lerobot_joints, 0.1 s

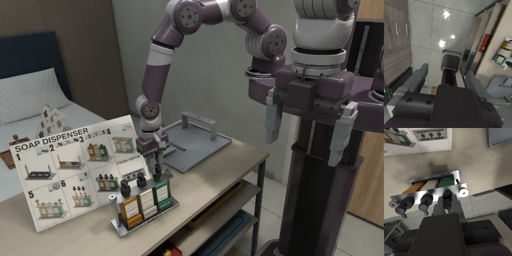R joints 24 46 38 76 -1 21 74, 430 -351 173, -1 0 -100, -99 13 1, 20. L joints -9 25 1 99 0 55 9, 468 122 464, 0 0 -100, 0 -100 0, 94. Torso joints 921. Base. Camera 854 261 692, -62 -64 -45, -70 71 -4
{"right_j1.pos": 23.6, "right_j2.pos": 45.7, "right_j3.pos": 37.9, "right_j4.pos": 75.8, "right_j5.pos": -0.5, "right_j6.pos": 20.9, "right_j7.pos": 74.3, "right_grip.pos": 21, "left_j1.pos": -9.2, "left_j2.pos": 25.5, "left_j3.pos": 0.5, "left_j4.pos": 99.0, "left_j5.pos": 0.0, "left_j6.pos": 55.0, "left_j7.pos": 9.2, "left_grip.pos": 100, "t1.pos": 920.9, "forward.pos": 0.0, "left.pos": 0.0, "turn_left.pos": 0.0}

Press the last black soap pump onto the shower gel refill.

{"right_j1.pos": 23.6, "right_j2.pos": 45.6, "right_j3.pos": 38.0, "right_j4.pos": 75.9, "right_j5.pos": -0.6, "right_j6.pos": 20.7, "right_j7.pos": 74.3, "right_grip.pos": 0, "left_j1.pos": -9.2, "left_j2.pos": 25.5, "left_j3.pos": 0.5, "left_j4.pos": 99.0, "left_j5.pos": 0.0, "left_j6.pos": 55.0, "left_j7.pos": 9.2, "left_grip.pos": 100, "t1.pos": 921.0, "forward.pos": 0.0, "left.pos": 0.0, "turn_left.pos": 0.0}
